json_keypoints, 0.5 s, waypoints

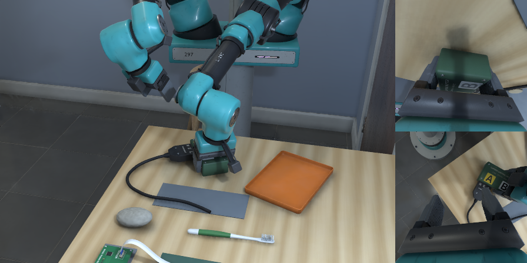R 692 -187 181, -38 36 -85, 54 83 11, 72. L 771 -37 20, -27 -11 -96, 36 -93 0, 70. Camera 1829 20 733, -86 -8 -51, -9 100 0
{"right": {"points": [738.0, -230.5, 282.8, 667.0, -225.3, 175.8, 716.9, -148.7, 186.0]}, "left": {"points": [803.7, -24.6, 134.4, 787.2, -79.3, 19.6, 755.1, 4.7, 19.4]}}

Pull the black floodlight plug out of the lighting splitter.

{"right": {"points": [757.0, -228.0, 267.7, 674.7, -205.8, 171.6, 735.5, -137.3, 179.3]}, "left": {"points": [789.9, -19.7, 189.2, 775.7, -71.3, 74.6, 741.5, 1.2, 74.2]}}
